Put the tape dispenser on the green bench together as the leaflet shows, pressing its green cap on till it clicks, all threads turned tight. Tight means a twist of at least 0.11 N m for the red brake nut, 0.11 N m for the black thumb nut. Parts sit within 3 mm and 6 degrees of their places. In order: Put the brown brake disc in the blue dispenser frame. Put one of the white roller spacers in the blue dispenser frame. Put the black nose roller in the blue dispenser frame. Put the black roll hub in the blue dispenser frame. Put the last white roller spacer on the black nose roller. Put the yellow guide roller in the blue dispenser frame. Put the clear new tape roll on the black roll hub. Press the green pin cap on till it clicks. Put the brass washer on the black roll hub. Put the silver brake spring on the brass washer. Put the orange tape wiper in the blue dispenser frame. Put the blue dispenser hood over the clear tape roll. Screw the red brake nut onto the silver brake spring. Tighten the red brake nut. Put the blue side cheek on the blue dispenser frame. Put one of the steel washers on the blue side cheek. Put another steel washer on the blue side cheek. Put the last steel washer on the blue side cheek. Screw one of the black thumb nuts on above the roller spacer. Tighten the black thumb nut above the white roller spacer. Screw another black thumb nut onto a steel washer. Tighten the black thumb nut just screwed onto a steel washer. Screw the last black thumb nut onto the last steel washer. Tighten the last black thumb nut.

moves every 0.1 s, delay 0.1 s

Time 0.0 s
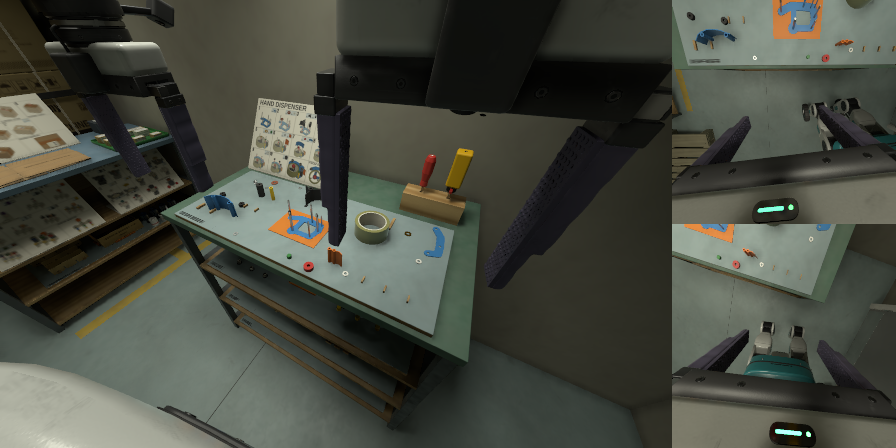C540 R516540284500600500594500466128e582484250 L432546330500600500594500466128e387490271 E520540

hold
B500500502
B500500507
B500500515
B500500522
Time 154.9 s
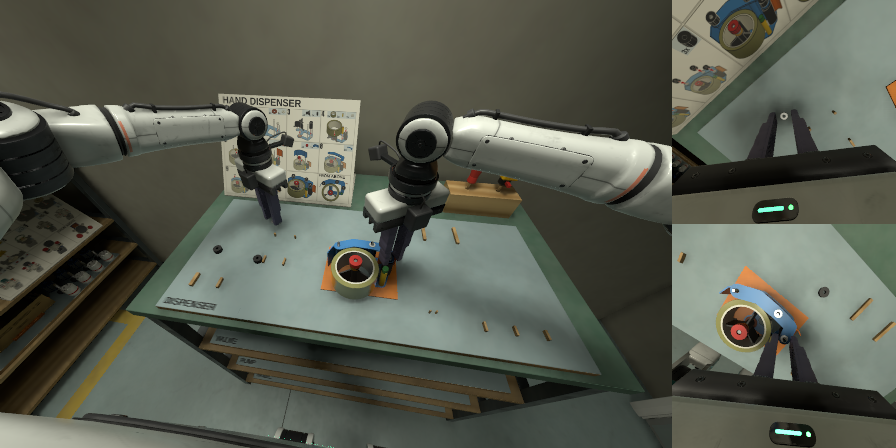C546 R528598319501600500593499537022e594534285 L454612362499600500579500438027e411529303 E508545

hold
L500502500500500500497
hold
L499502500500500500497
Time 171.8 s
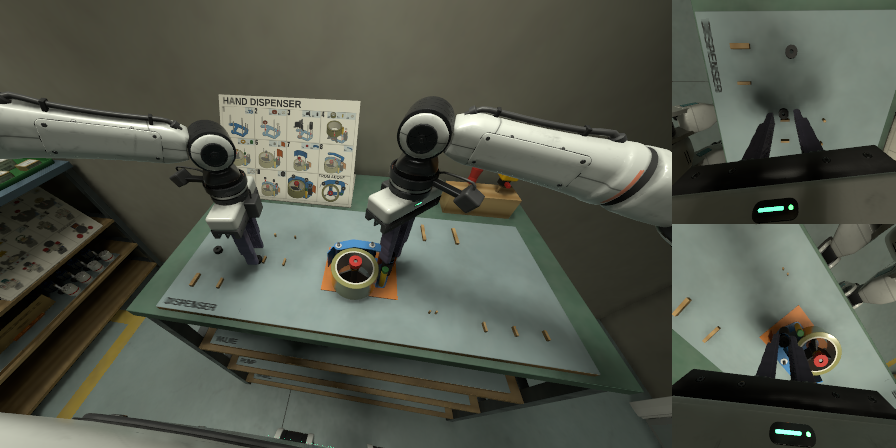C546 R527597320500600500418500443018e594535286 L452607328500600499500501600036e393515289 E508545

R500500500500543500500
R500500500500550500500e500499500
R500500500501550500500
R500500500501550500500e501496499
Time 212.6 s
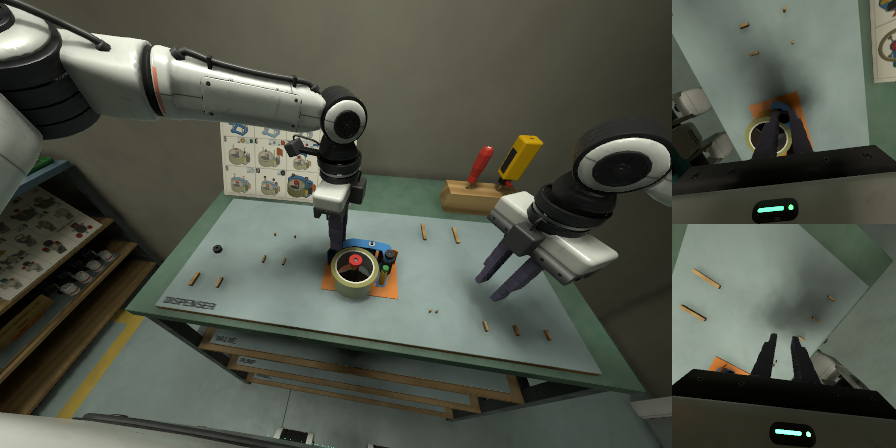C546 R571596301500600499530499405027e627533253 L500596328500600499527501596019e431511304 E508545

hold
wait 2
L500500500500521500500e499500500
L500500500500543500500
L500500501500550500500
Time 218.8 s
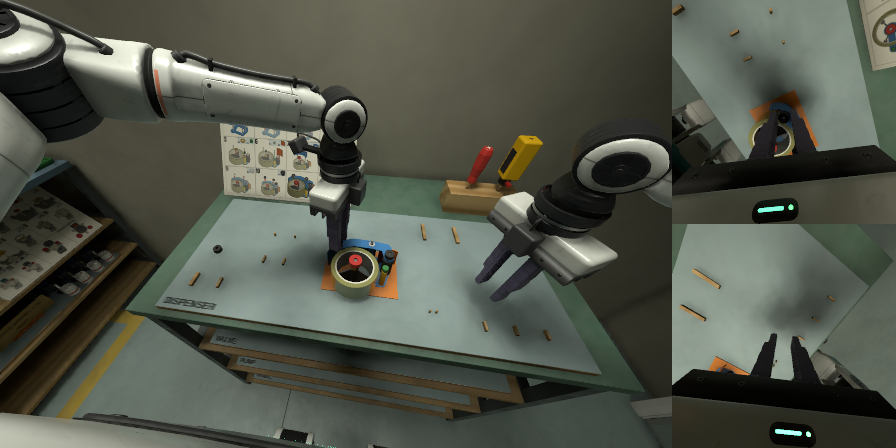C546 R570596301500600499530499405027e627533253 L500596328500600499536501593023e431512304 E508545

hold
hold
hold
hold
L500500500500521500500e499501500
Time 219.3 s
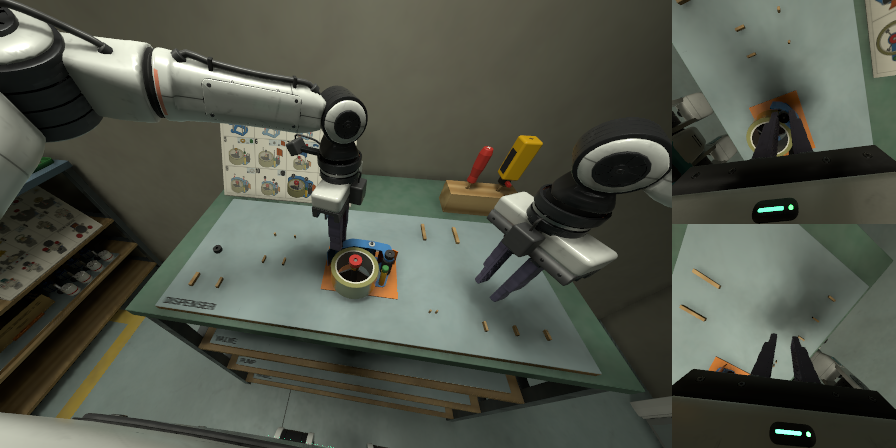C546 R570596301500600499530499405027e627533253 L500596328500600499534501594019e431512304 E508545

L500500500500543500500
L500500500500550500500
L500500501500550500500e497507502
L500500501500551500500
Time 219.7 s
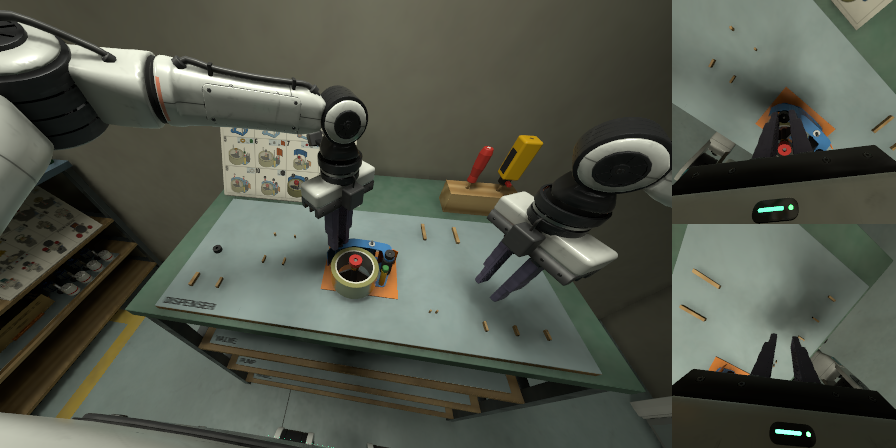C546 R570596301500600499530499405027e627533253 L500596328500600500587500549019e430515305 E508545

L500500501500551500500
L500500501500550500500e498505501
L500500501500550500500
L500500501500550500500
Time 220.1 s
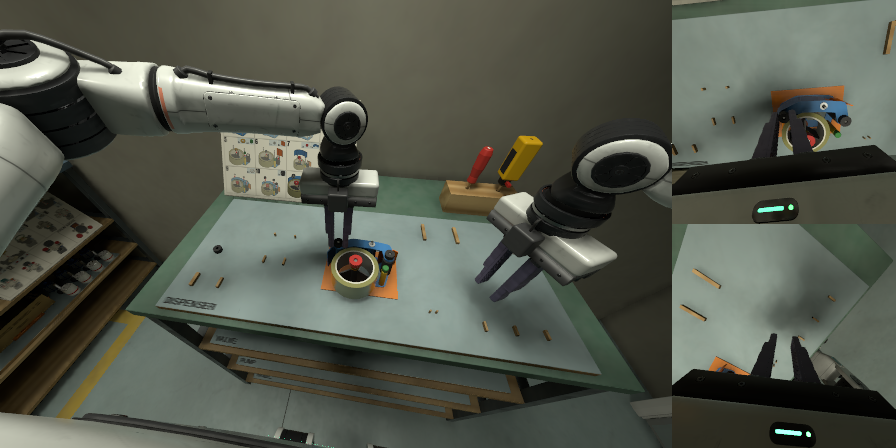C546 R570596301500600499530499405027e627533253 L500596328499600500597501474019e430518306 E508545

L500500501500550500500e498505501
L500500501500551500500
L500500501500551500500
L500500501500550500500e498503500
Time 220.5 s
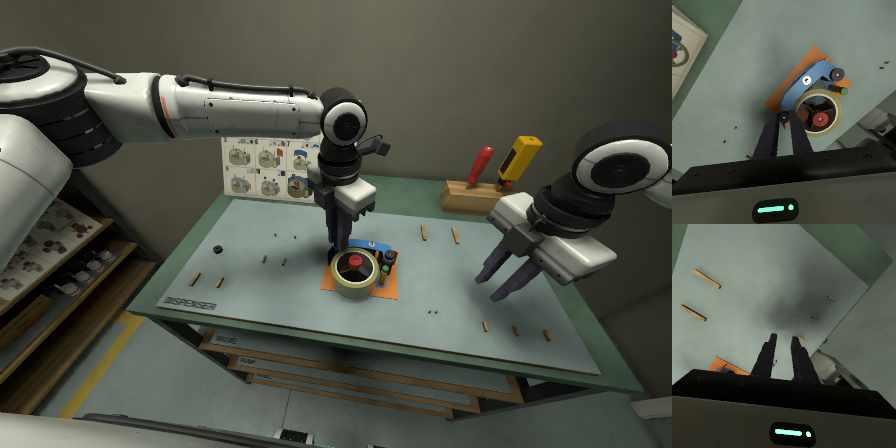C546 R570596301500600499530499405027e627533253 L500596328500600500551500414019e429521306 E508545

L500500500500550500500
L500501500501551500500
L500501500500551500500e500504501
L500501501500550500500
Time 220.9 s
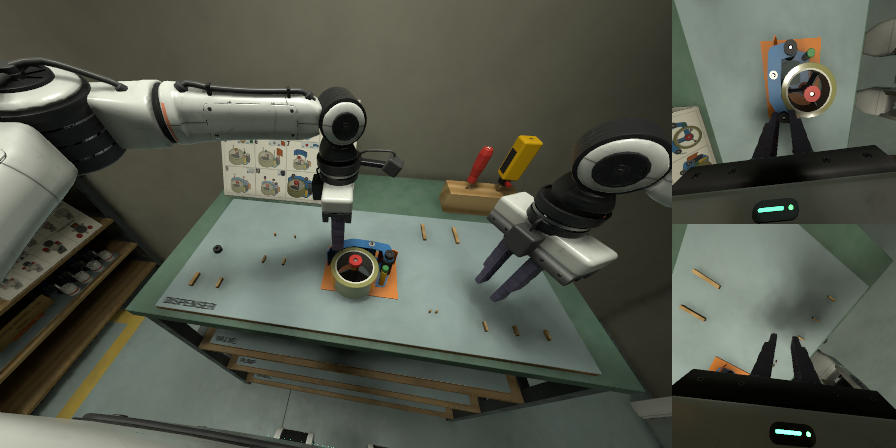C546 R571596301500600499530499405027e627533253 L500596328500600500476500403019e428523307 E508545

L500501501500550500500
L500501500500551500500e498503500
L500501500500551500500
L500501500500551500500
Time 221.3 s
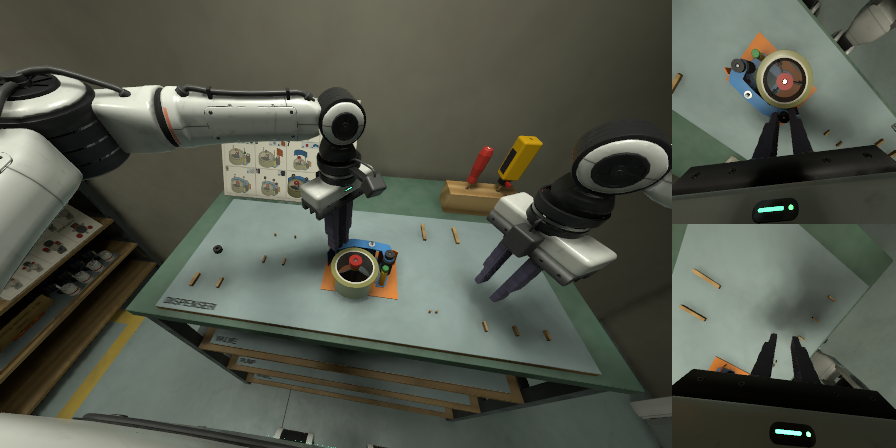C546 R570596301500600499530499405027e627533253 L500596328500600500415500448019e428525307 E508545

L500501500500550500500
L500501500500550500500e499502500
L500501500500551500500
L500501500500551500500
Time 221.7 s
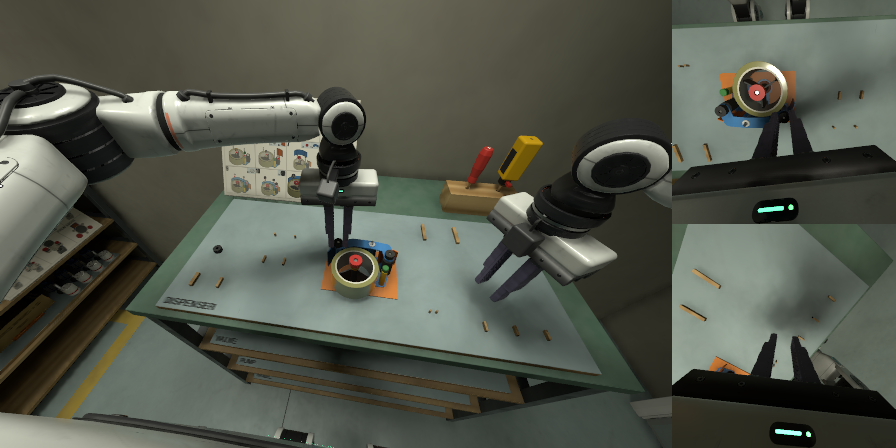C546 R571596301500600499530499405027e627533253 L500596328500600500401500512019e428526307 E508545

L500501500500550500500e499502500
L500501500500550500500
L500501500500548500510
L500501500500532500506
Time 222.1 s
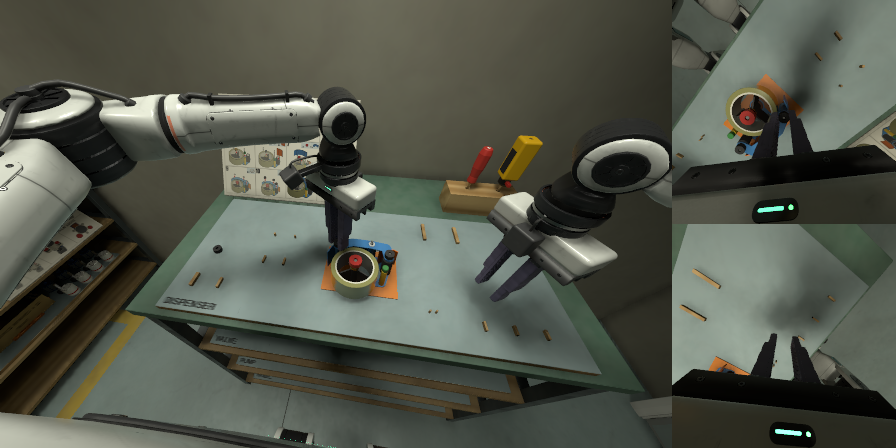C546 R570596301500600499530499405027e627533253 L500596328500600500444500583019e428528307 E508545

hold
L500501500500483500500
L500500500500458500500e499494499
L500499501500448500500
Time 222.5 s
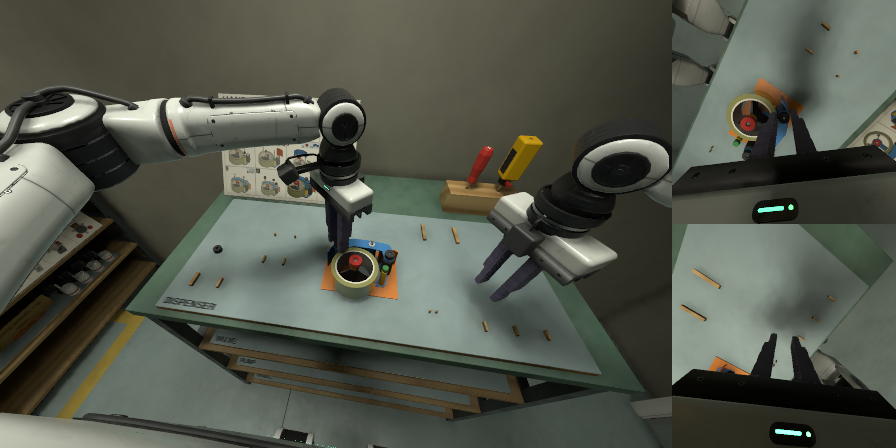C546 R570596301500600499530499405027e627533253 L500597328500600500429500570025e428528307 E508545

L500499500500447500500
L500500500500447500500
L500500500500447500500e499494499
L500500500500448500500
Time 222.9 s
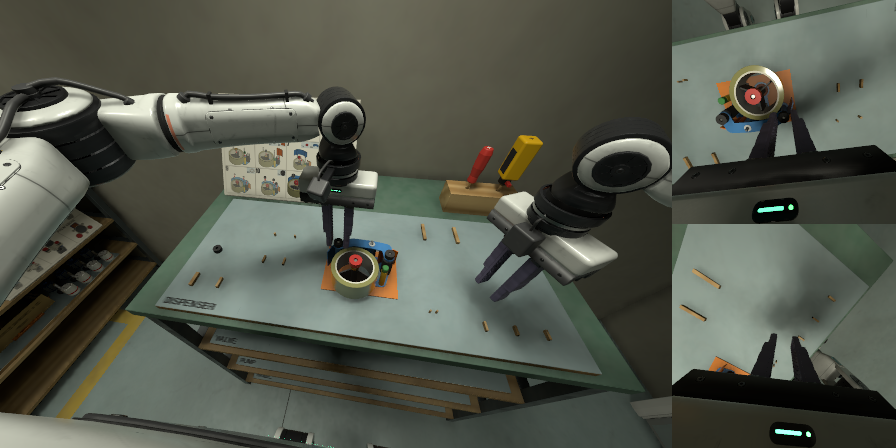C546 R570596301500600499530499405027e627533253 L500596328501600500400501497025e428526307 E508545

L500500500500448500500
L500500500500447500500e500494499
L500500500500447500500
L500499500500447500500
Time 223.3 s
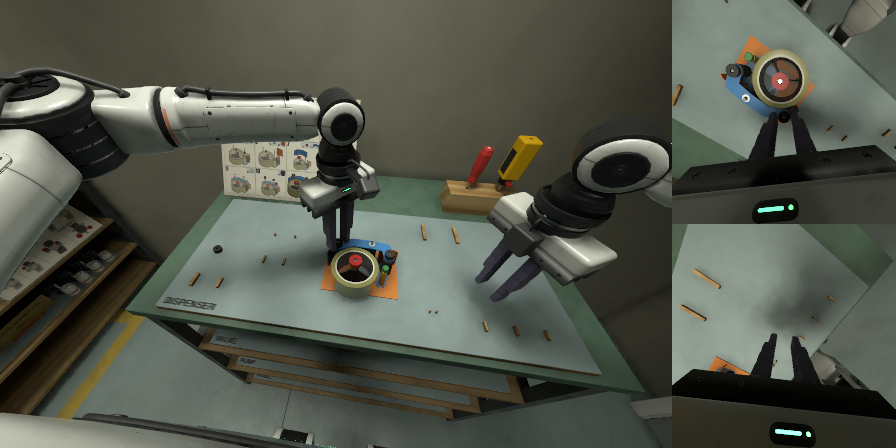C546 R570596301500600499530499405027e627533253 L500596328501600500433501425025e428524307 E508545

L500500500500447500500
L500500500500447500500e502493499
L500500500500447500500
L500499500500447500500
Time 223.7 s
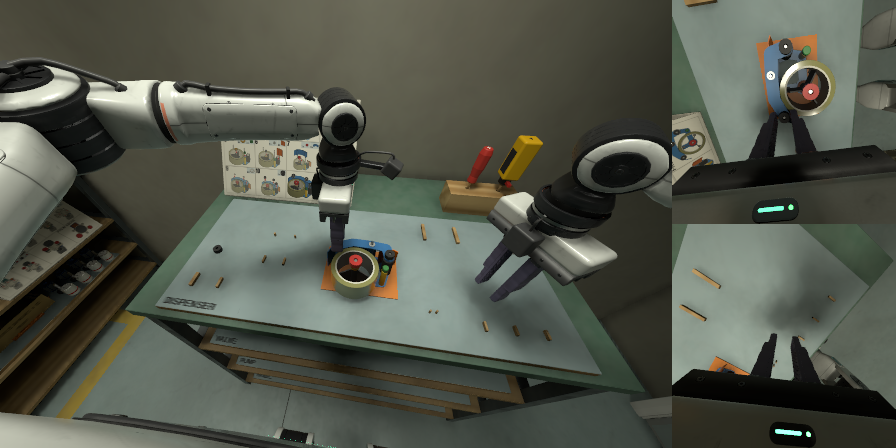C546 R570596301500600499530499405027e627533253 L500596328500600501509501400025e428522306 E508545

L500500500499448500500e503493499
L500500500499448500500
L500500500500447500500
L500500500500447500500
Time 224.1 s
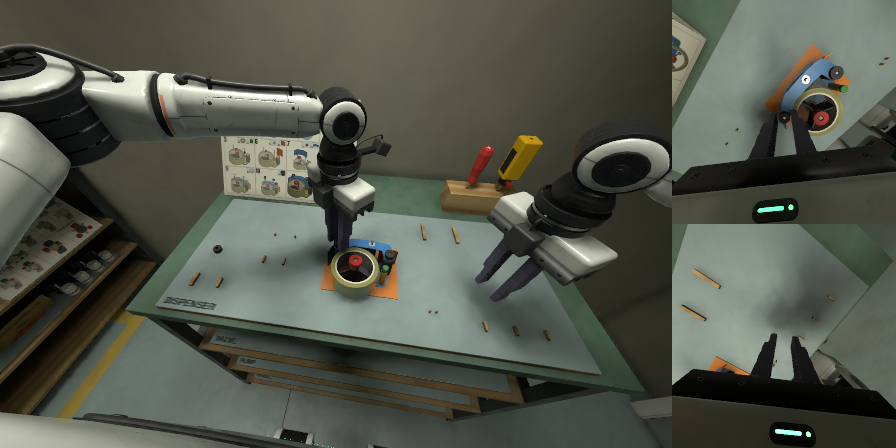C546 R570596301500600499530499405027e627533253 L500596328500600500571500430025e429520306 E508545

L500500500500447500500e502494499
L500500500500447500500
L500499500500447500500e502491498
L500500500500447500500
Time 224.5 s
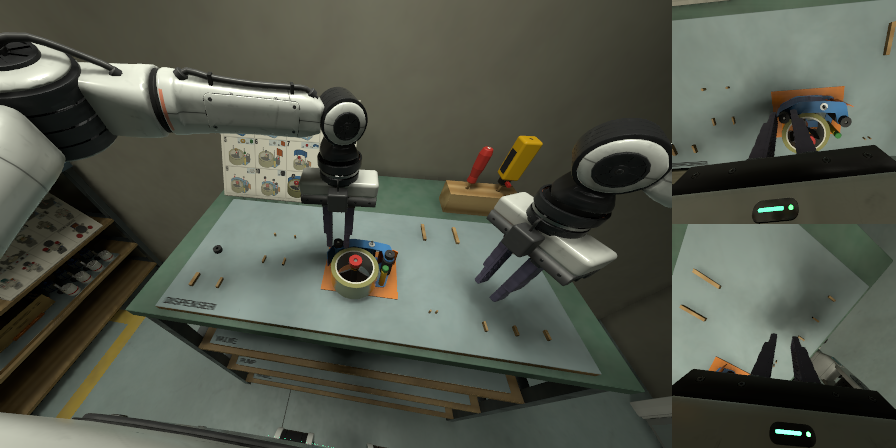C546 R570596301500600499530499405027e627533253 L500596328500600500600500503025e430518306 E508545

L500500500500448500500
L500500499500448499500e501492498
L500499500500450499484
L500500500500466500500
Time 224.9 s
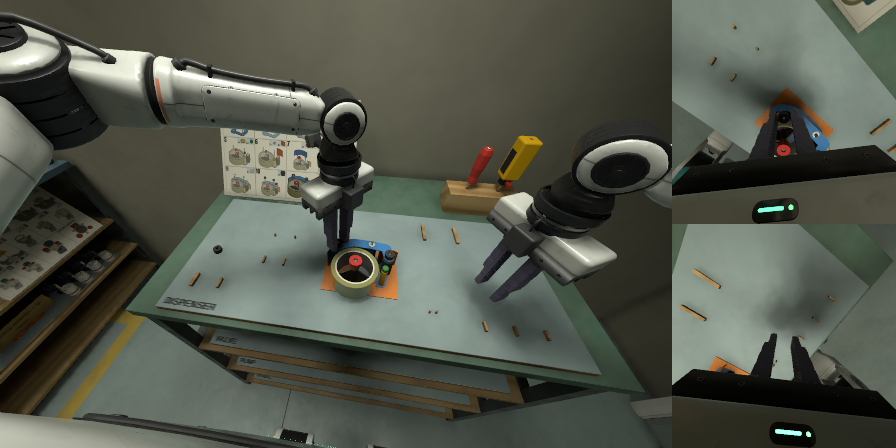C546 R570596301500600499530499405027e627533253 L500596328500600500567500574025e430514305 E508545

L500500500500485500500
L500500500500495500500
hold
hold
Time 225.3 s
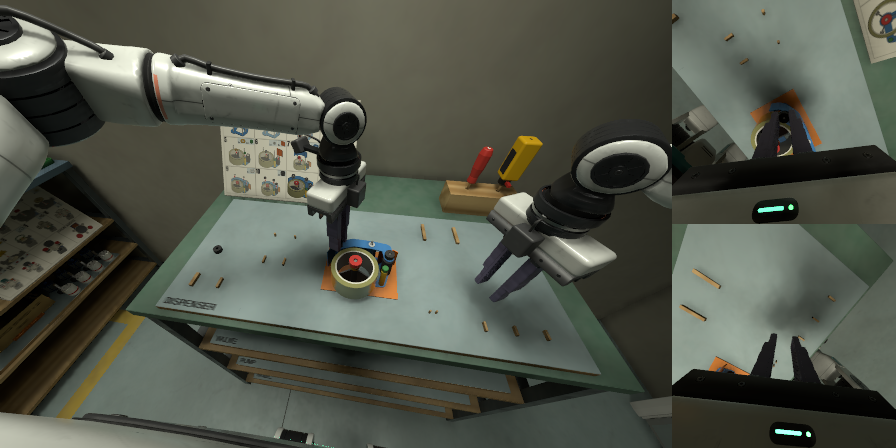C546 R570596301500600499530499405027e627533253 L500596328500600500548500588018e431513304 E508545

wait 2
L500500500500523500500e500501500
L500500500500546500500
L500500500500554500500
L500500500500554500500e499507502
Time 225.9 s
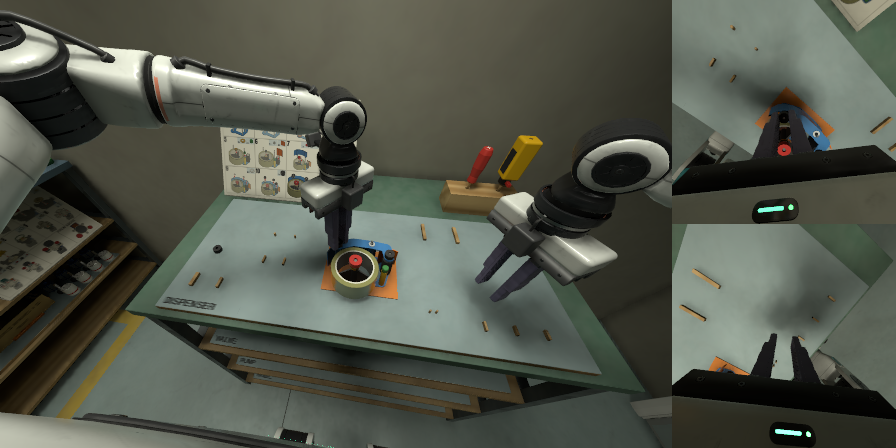C546 R571596301500600499530499405027e627533253 L500596328500600500587500549018e430516305 E508545

L500500500500554500500
L500500500500554500500
L500500500500553500500e500506502
L500500500500553500500
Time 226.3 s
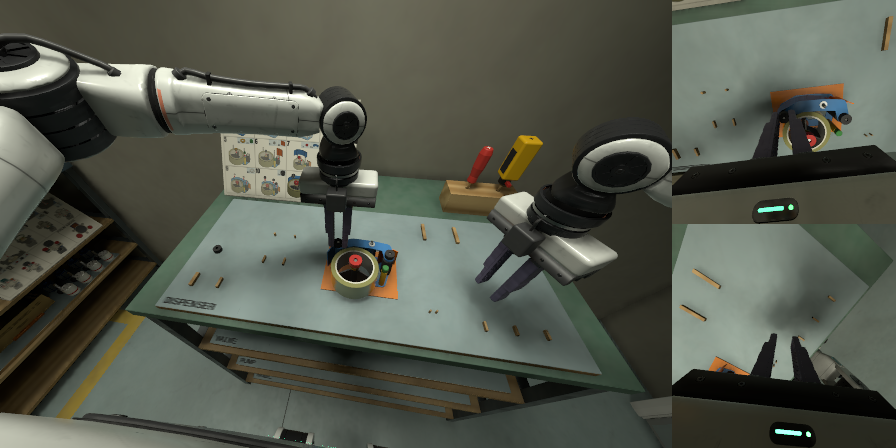C546 R570596301500600499530499405027e627533253 L500596328500600500595500469018e429519306 E508545

L500500500500554500500
L500500500500554501500e500506501
L500500500500554500500
L500500500500554500500e498503500
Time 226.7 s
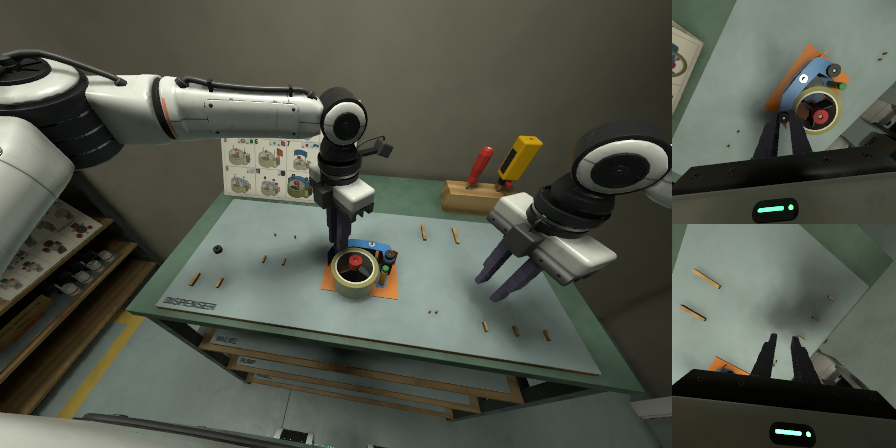C546 R570596301500600499530499405027e627533253 L500596328500600500542500409018e429522306 E508545

L500500500500554500500
L500500501501554500500
L500500501500554500500e497504500
L500500501500554500500
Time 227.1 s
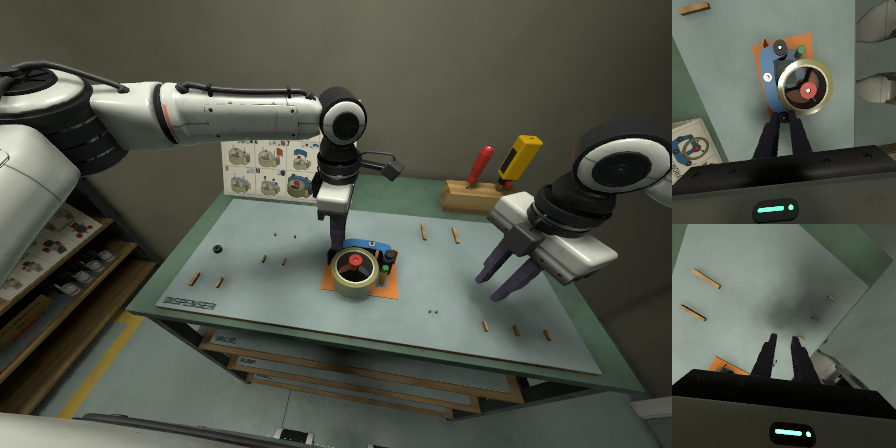C546 R570596301500600499530499405027e627533253 L500596328500600500471500404018e428523307 E508545

L500500501501554500500
L500500501501554500500e497503500
L500500500500554500500
L500499500500555500500
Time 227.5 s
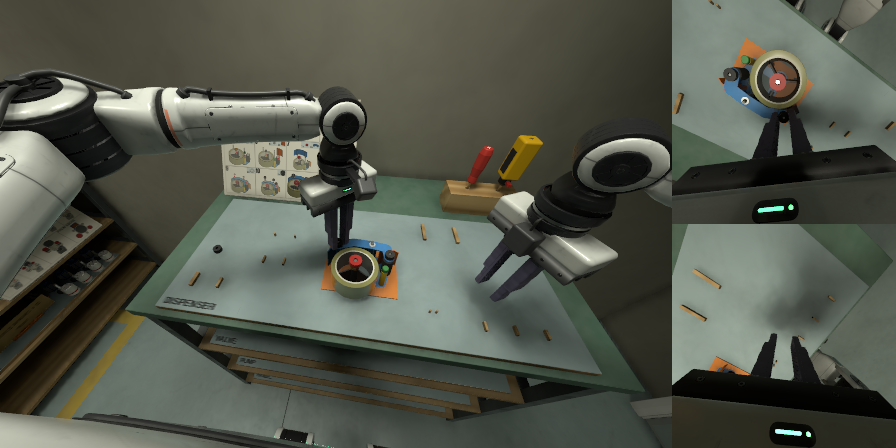C546 R570596301500600499530499405027e627533253 L500596328500600501411500455019e428525307 E508545

L500500500500555500500e499502500
L500500500500552500500
L499500499500536500500
L499500499500518500500
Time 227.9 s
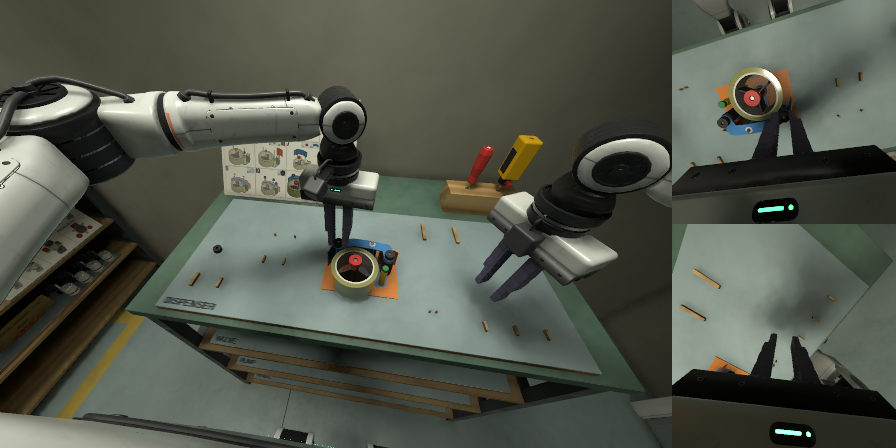C546 R570596301500600499530499405027e627533253 L500596328500600500405500531019e428526307 E508545

L499500500500508500500
L499500500500504500500
hold
L499500500500502500500
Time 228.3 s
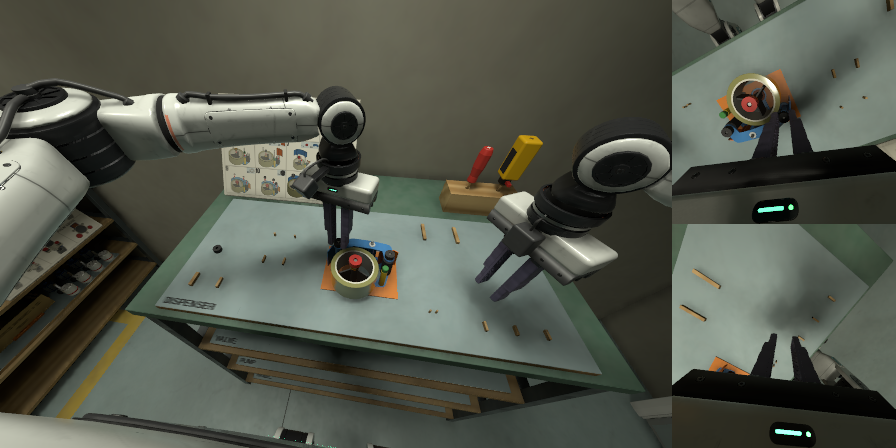C546 R570596301500600499530499405027e627533253 L500596328501600500409501541019e428527307 E508545

hold
hold
L499500500500500501510
L499500500500500501508
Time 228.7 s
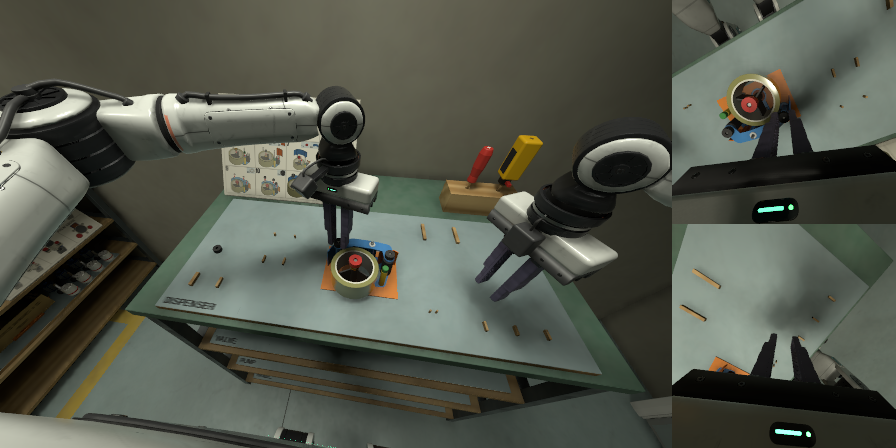C546 R570596301500600499530499405027e627533253 L500596328501600500409501542019e427527307 E508545

hold
hold
L500499500
L500493500
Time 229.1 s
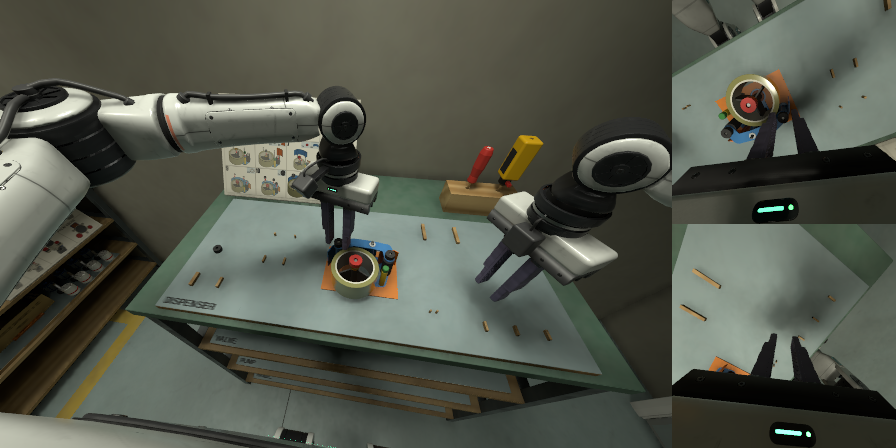C546 R571596301500600499530499405027e627533253 L500596328500600500409500542027e428527307 E508545

L500486500500498500500
L496482500500492500500
L492481501500485500509e493488497
L488488502500477500500e488489496
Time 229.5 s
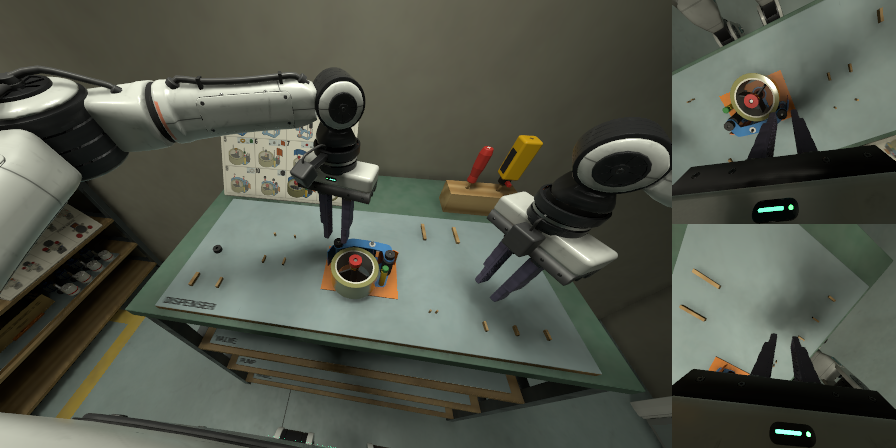C546 R570596301500600499530499405027e627533253 L498589329500600500405500531027e426523306 E508545

L485495501500470500500
L483499502499467500500
L482500502499467500500
L482502501500467500500
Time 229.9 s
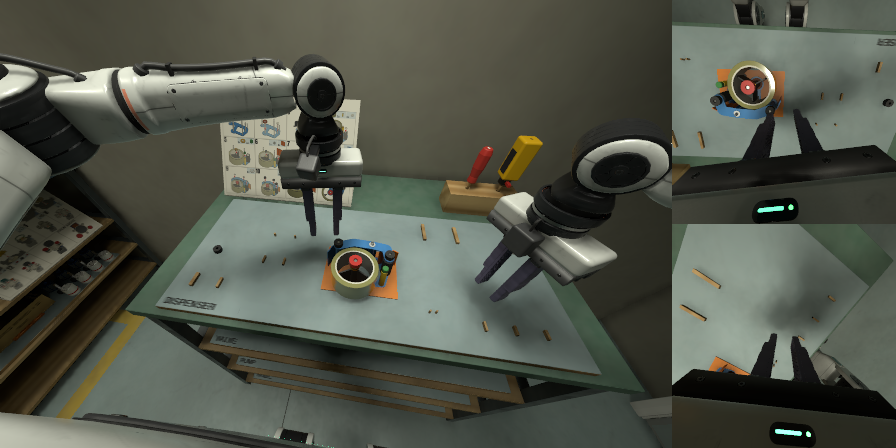C546 R570596301500600499530499405027e627533253 L491588329500600500402500483036e420522305 E508545

L483502502500467500500e485496495
L483503502500467500500e487495495
L483503502500467500500
L482504502500467500500
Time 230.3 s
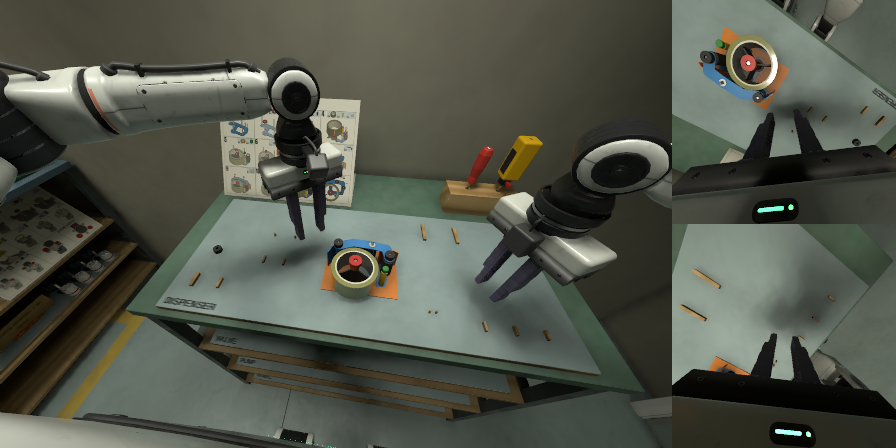C546 R570596301500600499530499405027e627533253 L483589330501600501423501437036e413521302 E508545

L482504502500466500500
L483505502499466501500
L483505502499467501500e488497494
L483504502500467500500
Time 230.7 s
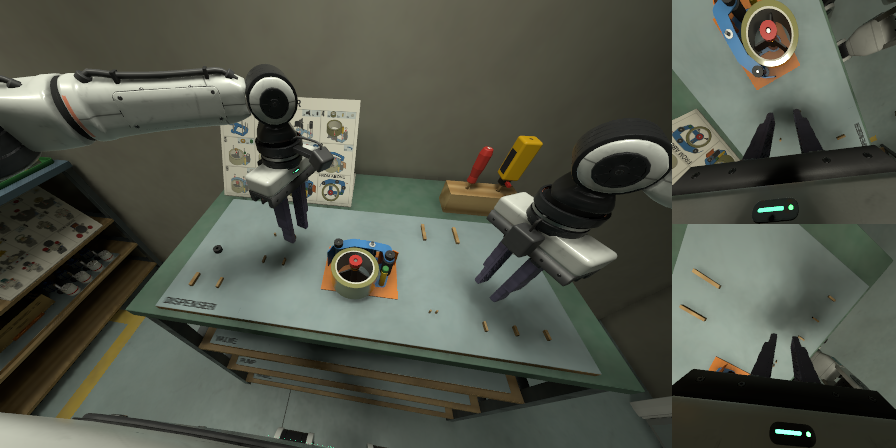C546 R571596301500600499530499405027e627533253 L477591331500600500458500409036e408522301 E508545

L483503501500467500500
L482504501500467500500
L482505502500467500500
L483505502500466500500e490499494
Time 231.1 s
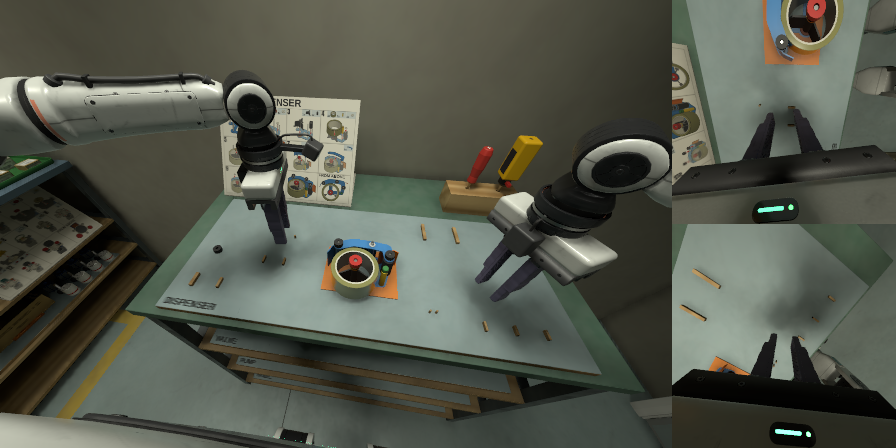C546 R571596301500600499530499405027e627533253 L468593332500600501515501401036e401522297 E508545

L483504502500466500500e491498494
L483504502500467500500e489499493
L482504502500467500500
L482504502500467500500
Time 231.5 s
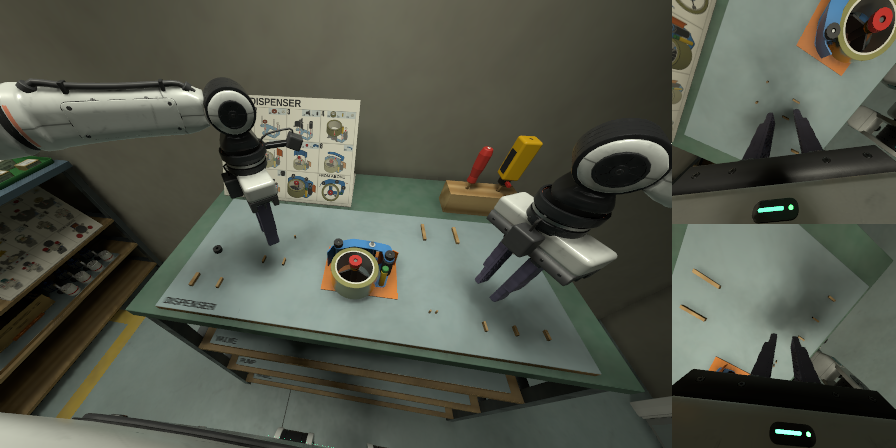C546 R570596301500600499530499405027e627533253 L460595332500600501562500421036e396522293 E508545

L483504502499467500500
L483504502499467500500
L482504502500466501500e490499492
L482505501500467501500e491498492
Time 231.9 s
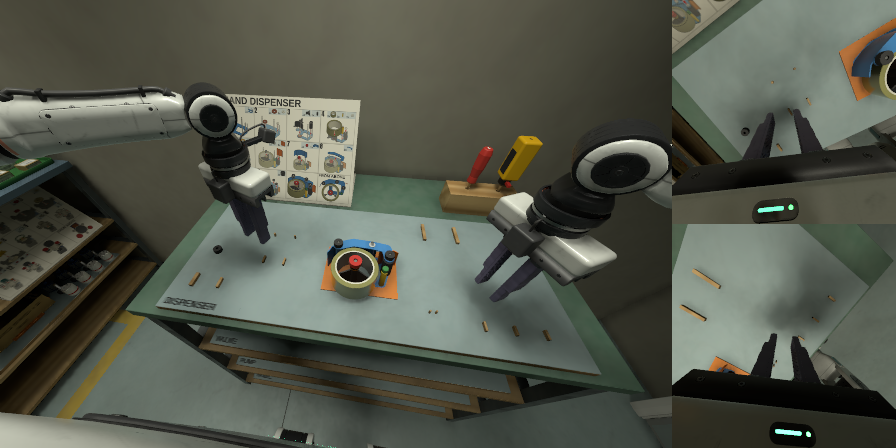C546 R570596301500600499530499405027e627533253 L452597333500600500593500462036e391523290 E508545

L483504502500467500500
L483504502500467500500
L483504502500467500500
L483505501500466500500
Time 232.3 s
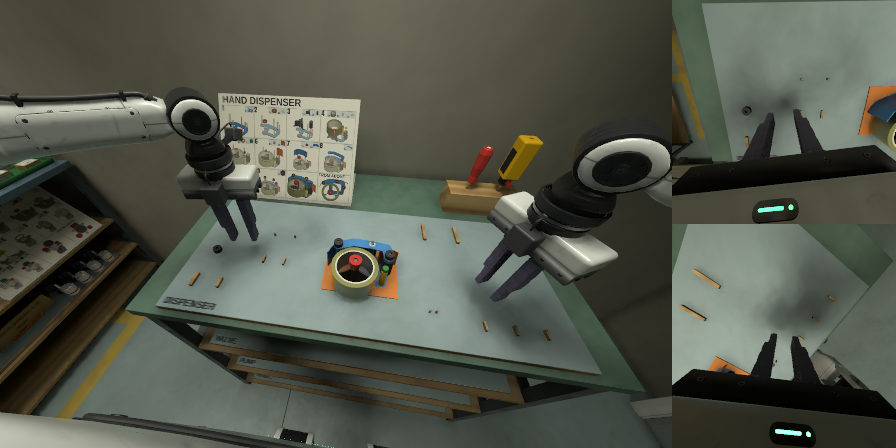C546 R571596301500600499530499405027e627533253 L445598334500600500599500513036e387523287 E508545

L483505502500466500500e492499492
L482504502500467500500
L483503502500467500500
L483504502500467500500
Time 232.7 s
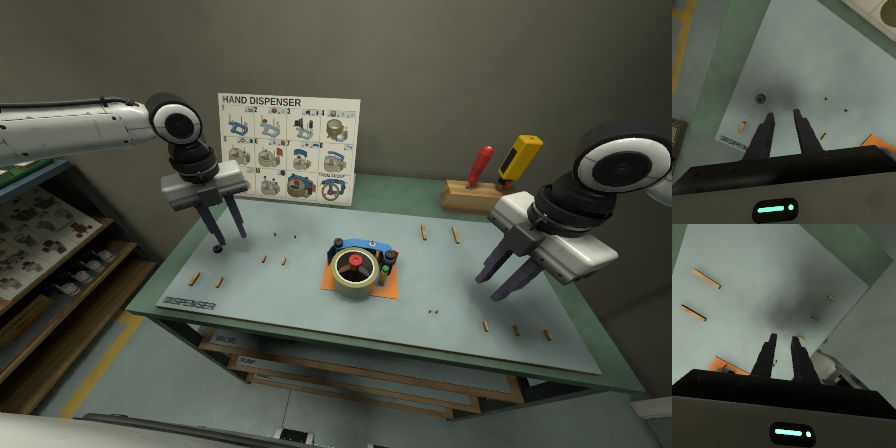C546 R570596301500600499530499405027e627533253 L437600335500600500580500560036e383524283 E508545

L483505502500467500500
L482505502500467500500
L483505502500467500500
L485506502500470500500e495500494
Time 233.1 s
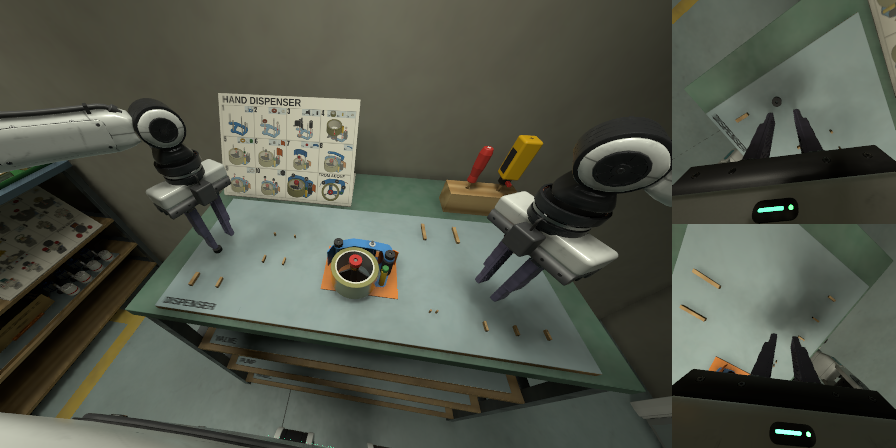C546 R570596301500600499530499405027e627533253 L429602335500600500540500592036e380526279 E508545

L487509501500475500500
L491509501500484501500
L495508500500492501500
L499504500500497500500
